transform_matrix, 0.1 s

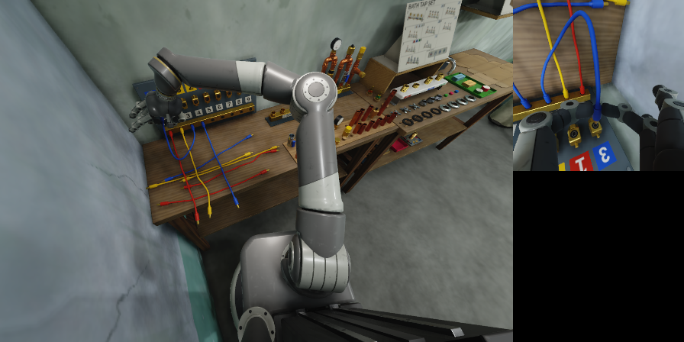R 616 459 195, 24 47 -85, -28 87 41, 9, tips 0 -19 157, 30 100 174, 0 13 159, -30 94 177. Base. Camera 11 149 691, 56 -6 -83, -11 -99 0
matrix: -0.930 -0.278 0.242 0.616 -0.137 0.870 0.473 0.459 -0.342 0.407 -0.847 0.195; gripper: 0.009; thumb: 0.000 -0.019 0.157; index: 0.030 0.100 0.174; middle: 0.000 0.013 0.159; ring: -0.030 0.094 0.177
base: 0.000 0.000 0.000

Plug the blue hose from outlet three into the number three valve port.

matrix: -0.930 -0.278 0.242 0.616 -0.136 0.870 0.474 0.459 -0.342 0.407 -0.847 0.195; gripper: 0.000; thumb: 0.000 -0.014 0.155; index: 0.030 0.096 0.176; middle: 0.000 0.004 0.154; ring: -0.030 0.094 0.176
